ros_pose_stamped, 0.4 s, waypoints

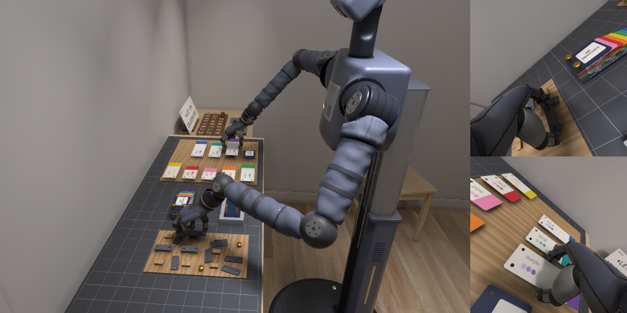R 450 -469 43, 0 1 -100, 100 -4 0, 55, tips 15 12 125, 24 82 125, 6 82 125, -10 41 60, -21 41 55. L 557 177 44, 0 0 -100, -100 4 0, 55, tips 15 -12 125, 24 -82 125, 6 -82 125, -10 -41 61, -21 -40 55. Base. Camera 390 1066 802, 3 -88 -47, -100 -3 0
right_pose: {position: {x: 0.4501, y: -0.4689, z: 0.0433}, orientation: {x: -0.722, y: -0.692, z: -0.001, w: 0.003}}
right_gripper: {position: 0.0548}
right_thumb: {thumb_x: 0.0150, thumb_y: 0.0119, thumb_z: 0.1246}
right_index: {index_x: 0.0240, index_y: 0.0817, index_z: 0.1255}
right_middle: {middle_x: 0.0063, middle_y: 0.0818, middle_z: 0.1250}
right_ring: {ring_x: -0.0096, ring_y: 0.0407, ring_z: 0.0603}
right_little: {little_x: -0.0215, little_y: 0.0405, little_z: 0.0546}
left_pose: {position: {x: 0.5565, y: 0.1767, z: 0.0442}, orientation: {x: -0.691, y: 0.722, z: 0.001, w: 0.001}}
left_gripper: {position: 0.0549}
left_thumb: {thumb_x: 0.0151, thumb_y: -0.0117, thumb_z: 0.1246}
left_index: {index_x: 0.0240, index_y: -0.0816, index_z: 0.1254}
left_middle: {middle_x: 0.0061, middle_y: -0.0816, middle_z: 0.1250}
left_ring: {ring_x: -0.0095, ring_y: -0.0408, ring_z: 0.0607}
left_little: {little_x: -0.0212, little_y: -0.0399, little_z: 0.0551}
base: {forward: 0.0000, left: 0.0000, turn_left: 0.000}

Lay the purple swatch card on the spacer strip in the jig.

right_pose: {position: {x: 0.4496, y: -0.4694, z: 0.0592}, orientation: {x: -0.722, y: -0.691, z: 0.001, w: -0.001}}
right_gripper: {position: 0.0400}
right_thumb: {thumb_x: 0.0152, thumb_y: 0.0170, thumb_z: 0.1244}
right_index: {index_x: 0.0239, index_y: 0.0791, index_z: 0.1254}
right_middle: {middle_x: 0.0062, middle_y: 0.0793, middle_z: 0.1246}
right_ring: {ring_x: -0.0097, ring_y: 0.0400, ring_z: 0.0610}
right_little: {little_x: -0.0212, little_y: 0.0405, little_z: 0.0545}
left_pose: {position: {x: 0.5566, y: 0.1771, z: 0.0599}, orientation: {x: -0.692, y: 0.722, z: 0.000, w: 0.001}}
left_gripper: {position: 0.0403}
left_thumb: {thumb_x: 0.0152, thumb_y: -0.0158, thumb_z: 0.1244}
left_index: {index_x: 0.0238, index_y: -0.0793, index_z: 0.1253}
left_middle: {middle_x: 0.0061, middle_y: -0.0794, middle_z: 0.1254}
left_ring: {ring_x: -0.0105, ring_y: -0.0404, ring_z: 0.0610}
left_little: {little_x: -0.0209, little_y: -0.0399, little_z: 0.0550}
base: {forward: -0.0003, left: 0.0000, turn_left: -0.001}
